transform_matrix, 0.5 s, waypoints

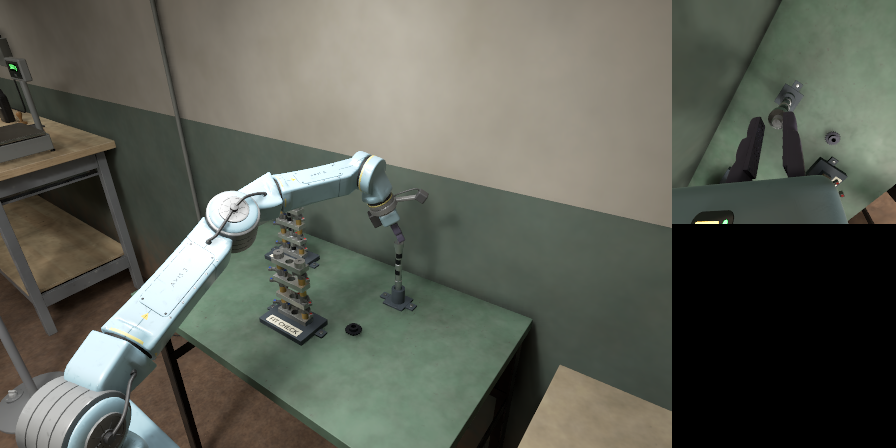R 806 -78 211, 31 -29 -91, -71 -70 -2, 23. Base. Camera -26 -592 767, 67 58 -47, 63 -77 -5
matrix: 0.630 -0.714 0.306 0.806 -0.653 -0.700 -0.289 -0.078 0.420 -0.018 -0.907 0.211; gripper: 0.023
base: 0.000 0.000 0.000

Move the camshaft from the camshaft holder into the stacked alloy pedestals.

matrix: 0.627 -0.716 0.306 0.806 -0.655 -0.697 -0.290 -0.077 0.421 -0.019 -0.907 0.204
